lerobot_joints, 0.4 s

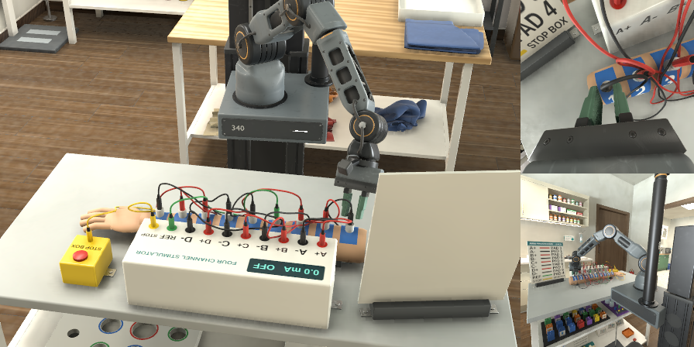R joints -32 47 84 -44 34 80, 609 260 123, 53 -13 -84, -24 -97 0, 21. Torso joints 518. Base. Camera 1871 183 1035, -83 -8 -54, -10 99 0
{"j1.pos": -32.3, "j2.pos": 46.6, "j3.pos": 83.7, "j4.pos": -44.4, "j5.pos": 33.9, "j6.pos": 80.3, "grip.pos": 22, "t1.pos": 517.7, "forward.pos": 0.0, "left.pos": 0.0, "turn_left.pos": 0.0}

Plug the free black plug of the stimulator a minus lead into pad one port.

{"j1.pos": -32.5, "j2.pos": 45.0, "j3.pos": 84.5, "j4.pos": -43.6, "j5.pos": 34.5, "j6.pos": 79.6, "grip.pos": 22, "t1.pos": 517.7, "forward.pos": 0.0, "left.pos": 0.0, "turn_left.pos": 0.0}
